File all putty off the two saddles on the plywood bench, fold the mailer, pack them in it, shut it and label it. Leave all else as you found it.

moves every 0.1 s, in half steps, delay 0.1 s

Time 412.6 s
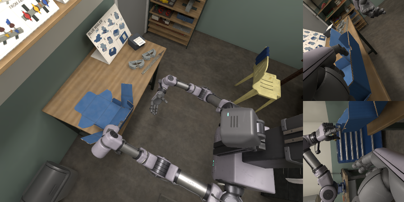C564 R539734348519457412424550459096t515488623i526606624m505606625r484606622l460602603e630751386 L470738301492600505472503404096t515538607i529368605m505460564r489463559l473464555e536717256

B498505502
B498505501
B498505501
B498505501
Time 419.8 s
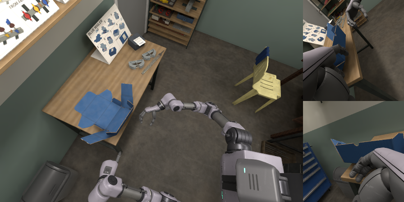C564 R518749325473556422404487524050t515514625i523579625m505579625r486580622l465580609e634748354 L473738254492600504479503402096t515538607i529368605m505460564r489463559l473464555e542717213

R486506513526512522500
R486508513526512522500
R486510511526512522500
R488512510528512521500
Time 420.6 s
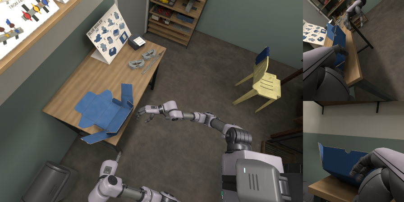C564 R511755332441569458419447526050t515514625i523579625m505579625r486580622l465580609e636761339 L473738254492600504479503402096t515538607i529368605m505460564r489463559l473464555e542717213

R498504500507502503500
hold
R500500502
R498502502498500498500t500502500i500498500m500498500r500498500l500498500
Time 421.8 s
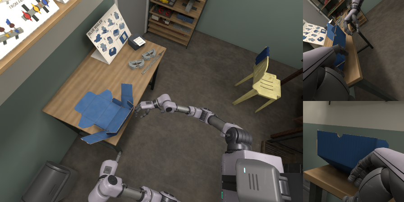C564 R506764341453575453412455516024t515527624i522566625m505567625r487567621l468567609e628756344 L473738254492600504479503402096t515538607i529368605m505460564r489463559l473464555e542717213

R493512493
R498504498t499494502m500502501
hold
Ri500501500
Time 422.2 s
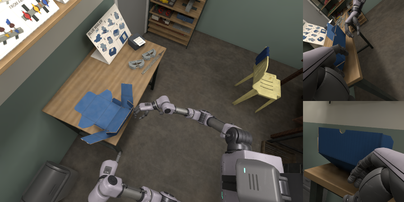C564 R505766340453575453412455516023t515528624i522566625m505566625r487567621l468567609e626758341 L473738254492600504479503402096t515538607i529368605m505460564r489463559l473464555e542717213

Rt500502500i500498500m500498500l500498500
Rt500506500i500495500m500495500r500496500l501495500
Rm500495500
Rt500505500i500495500m500494500r500496500l501495500
Rt500505500i500495500m500494500r500496500l501495500
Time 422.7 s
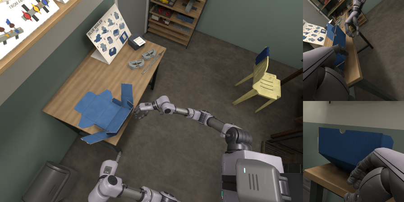C564 R505766340453575453412455516014t515533625i522561625m505562626r488564621l469563609e626758341 L473738254492600504479503402096t515538607i529368605m505460564r489463559l473464555e542717213

Rt500505500i500495500m500494500r500496500l501495500
Rt500505500i499494500m500494500r500496500l501495500
Rt500505500i499494500m500494500r500496500l501495500
Rt500505500i499494500r500496500l501495500
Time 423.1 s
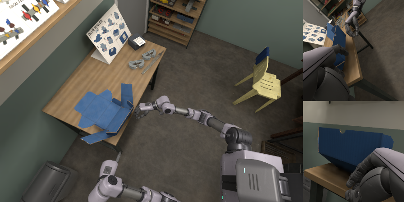C564 R505766340453575453412455516001t515538625i521555626m505554626r488559621l470556609e626758341 L473738254492600504479503402096t515538607i529368605m505460564r489463559l473464555e542717213

Rt500504499i500497499m500498499r501494500
Rt501510497i500494498m500497499r501494500
Rt501512496i499493497m500496498
Rt501506498i500498499m500498499
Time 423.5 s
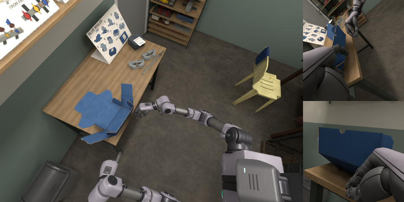C564 R505766340453575453412455516000t514541625i521550625m505550625r489552621l471552609e626758341 L473738254492600504479503402096t515538607i529368605m505460564r489463559l473464555e542717213

Rt501503499i500500499m500499500
Ri500501500m500500501
Rm500500501
R498498502t501504499m500500499
Rt501503499m500500499
hold
Rt501504499
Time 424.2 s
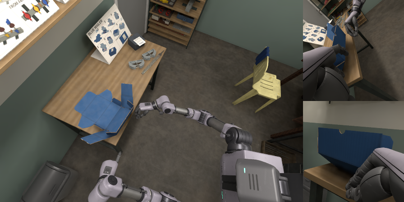C564 R505765340453575453412455516000t514540625i521549625m505550625r489551621l471552609e626758341 L473738254492600504479503402096t515538607i529368605m505460564r489463559l473464555e542717213

Rt501505499
hold
hold
Rt500504499i500502500
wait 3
R477498496499500496500
R456496494498502490500
R446494492498504488500
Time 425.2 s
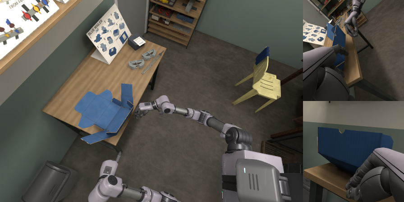C564 R503766340454575453412456516000t514540625i521550625m505551625r489551621l471552609e624759340 L473738254492600504479503402096t515538607i529368605m505460564r489463559l473464555e542717213

R446494494498504490500
R450494495498504490500
R453496496500504490500
R448496495500504490500
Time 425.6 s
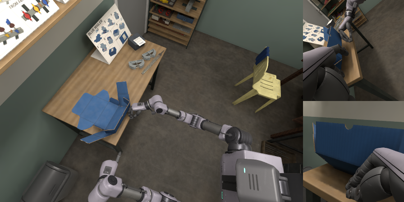C564 R492764338459578452409464519000t514540625i521550625m505551625r489551621l471552609e608759332 L473738254492600504479503402096t515538607i529368605m505460564r489463559l473464555e542717213

R448496495498502488500t501503499
R448494495498502488500
R448496495498504490500
R450496495498504490500
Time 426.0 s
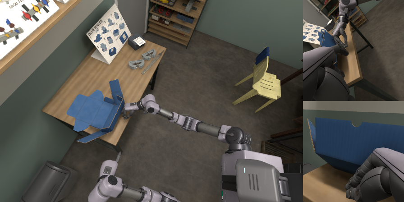C564 R481764337465580451406472521000t514540625i521550625m505551625r489551621l471552609e593754327 L473738254492600504479503402096t515538607i529368605m505460564r489463559l473464555e542717213

R450496495498504490500m500499500
R449496497500504490500
R446498495500504490500
R448498495498504490500i500502500
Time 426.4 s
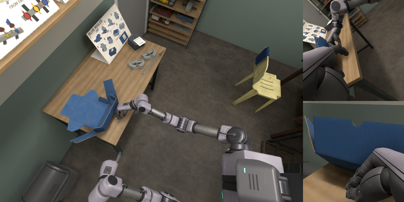C564 R470763336470582451405480524000t514540625i521550625m505550625r489551621l471552609e580746322 L473738254492600504479503402096t515538607i529368605m505460564r489463559l473464555e542717213

R449498497498504490500i500502500
R449498497498504490500i500502500
R453498498498504490500i500502500
R482500499i500502500
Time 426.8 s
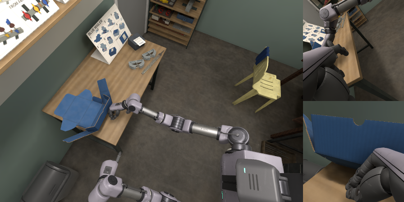C564 R458763335475583450404488527000t514540625i521550625m505550625r489551621l471552609e567731319 L473738254492600504479503402096t515538607i529368605m505460564r489463559l473464555e542717213

R515502503501500496500i500502500
R540506507500498498500i500502500
R548504508500496500500i500502500
R550502507500496500500i500502500
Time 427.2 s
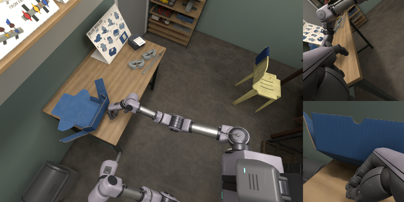C564 R459763336478583449404491527000t514540625i521550625m505550625r489551621l471552609e566730319 L473738254492600504479503402096t515538607i529368605m505460564r489463559l473464555e542717213

R550502507500496500500i500502500
R550504507500494500500i500502500
R548502506i500502500
R529500505i500502500
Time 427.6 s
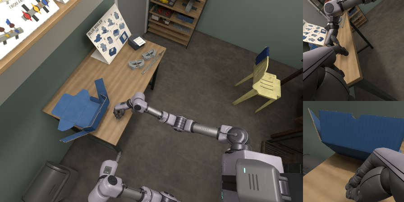C564 R471764337480584449403491524000t514540625i521550625m505550625r489551621l471552609e576742322 L473738254492600504479503402096t515538607i529368605m505460564r489463559l473464555e542717213

R508502501498498498500i500502500
R498500500i500502500
hold
hold
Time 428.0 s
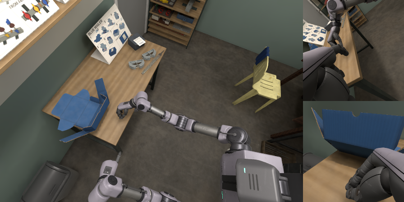C564 R474764338481583448403491523000t514540625i521550625m505550625r489551621l471552609e579744324 L473738254492600504479503402096t515538607i529368605m505460564r489463559l473464555e542717213

hold
hold
hold
hold
hold
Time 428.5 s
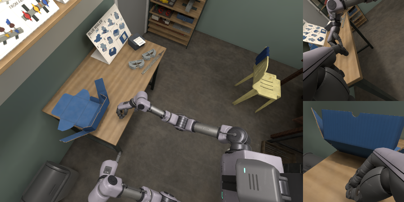C564 R474764338481583448403492523000t514540625i521550625m505550625r489551621l471552609e579744324 L473738254492600504479503402096t515538607i529368605m505460564r489463559l473464555e542717213

hold
hold
hold
hold
hold
hold
hold
hold
hold
hold
hold
Ri500502500
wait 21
Ri500502500
hold
hold
Rt500503499
hold
hold
hold
hold
hold
R477494463498500498500
R455484431t500497500i501511503m500506501r499506501l499506501
R449452442504504497500t500484500i502519502m500515501r499513501l497516501
R460422481514510498500t500474500i502527501m500526501r498522501l495525500
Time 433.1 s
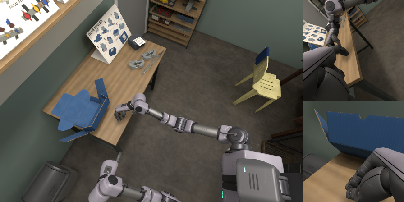C564 R470762331481583447403493523000t514540625i521551626m505551625r489552621l471553610e575742319 L473738254492600504479503402096t515538607i529368605m505460564r489463559l473464555e542717214

R477408520518514499500t501477499i502521499m500520499r498523500
R487406541518516501500i501514498m500515499
R491410552517514503500l499505499
R490416555513512506500t500499500i500502499m500503500
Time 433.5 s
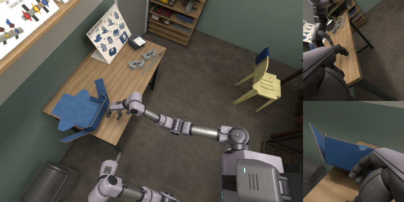C564 R463743333477589459405490531048t514514624i523578627m505576625r486578622l466578610e567733315 L473738254492600504479503402096t515538607i529368605m505460564r489463559l473464555e542717213

R477420555506508513500
R462432548499500518500
R447462524489492520500t501501500i500499500
R443492500484488521500
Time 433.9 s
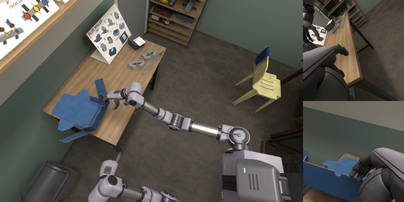C564 R458726345468588465408481535052t514513624i524580626m505579625r486580622l465580609e562721320 L473738254492600504479503402096t515538607i529368605m505460564r489463559l473464555e542717213

R462504493486492515500
R487504496495498507500
hold
hold
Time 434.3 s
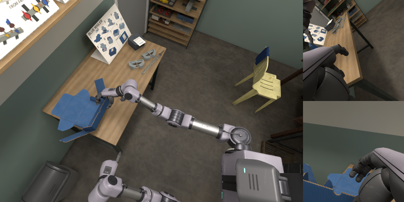C564 R449725344462581456409474531051t515514624i523580626m505579625r486580622l465580609e560713322 L473738254492600504479503402096t515538607i529368605m505460564r489463559l473464555e542717213

R490516492t500502500i500498500m500498500r500498500l501497500
R481530485t500505500i499495500m500495500r500494500l501494500
R476532482500500502500t500508500i499492500m500491500r501491500l502491500
R476532482t500510500i499490500m500490500r501490500l501494500
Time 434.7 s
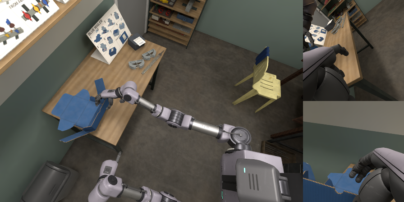C564 R448728343461581456409474532047t515516624i523577626m505577625r486578622l466577609e559712321 L473738254492600504479503402096t515538607i529368605m505460564r489463559l473464555e542717213

R482532481t500509500i499494500m500495500r501494500l501495500
R489532482t500503500i500495500m500496500r500496500l501496500
R493532481t500502500
R493530483t500502499i500496499
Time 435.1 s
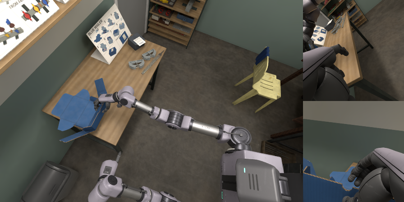C564 R444735339461581456409473531028t515526624i522568626m505568625r487568622l467570609e558710318 L473738254492600504479503402096t515538607i529368605m505460564r489463559l473464555e542717213

R494520489t501513497i499492498m500496499
Rt500501501i500501500m500499500
Rt500504500i500499500m500498500
Rt499495501i500504501m500502500
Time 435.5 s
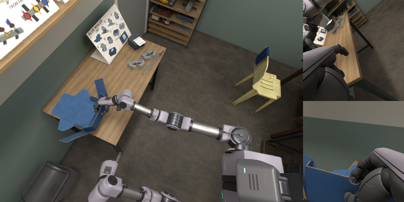C564 R442739336461581456409473531016t516533623i522562624m505565625r487567622l468568609e557710316 L473738254492600504479503402096t515538607i529368605m505460564r489463559l473464555e542717213

Rt499499500i500500501m500498500r500497500l500499500
Rt500502501i500496500m500495500r501494500l501496500
Rt500503501m500495500
Rt500504500i499494500m500495500r501494500l501496500
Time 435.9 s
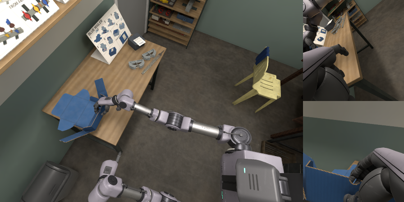C564 R442739336461581456409473532019t515530624i522564626m505563625r488564622l468567609e557710316 L473738254492600504479503402096t515538607i529368605m505460564r489463559l473464555e542717213

Rt500505500i500495500m500495500r501494500l501496500
Rt500505500i500495500m500495500r501494499l501496500
Rt500505500i499494500m500495500r501494499l501496500
Rt500505500i500495500m500495500r501494500l501496500
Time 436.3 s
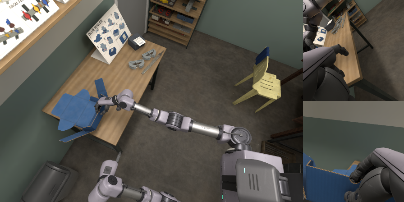C564 R443739336461581456409473532007t515535625i521557625m505557625r488557622l469561609e557710316 L473738254492600504479503402096t515538607i529368605m505460564r489463559l473464555e542717213

Rt500502500m500497500l501495500
Rt501507497i500497498m500500499r500496500l501493500
Rt501513495i500494497m500499498l501493500
Rt502517493i499491496m500498498
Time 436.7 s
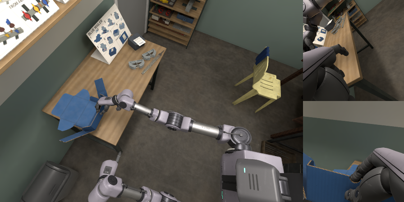C564 R443739336461581456409473532001t515537625i521554626m505553625r489551622l470555609e557710316 L473738254492600504479503402096t515538607i529368605m505460564r489463559l473464555e542717213

Rr500497499
Ri499490496m500497499r500496498
Rt501514495
hold
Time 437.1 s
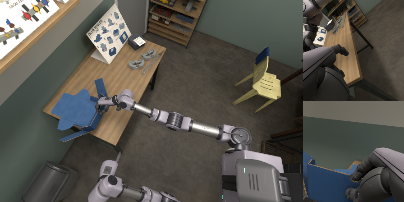C564 R443739336461581456409473531000t515540623i521555625m505553624r489550622l471551609e557710316 L473738254492600504479503402096t515538607i529368605m505460564r489463559l473464555e542717213

Rr500498499
R504502499500498500500
R520510500500498498500
R536520499497498494500
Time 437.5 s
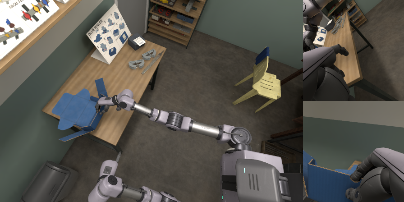C564 R443739336461581456409473531000t515540624i521554625m505552624r489549622l471550609e557711316 L473738254492600504479503402096t515538607i529368605m505460564r489463559l473464555e542717213

R546526498497496492500
R547526500499496494500
R545528500499496494500
R543528500497496492500
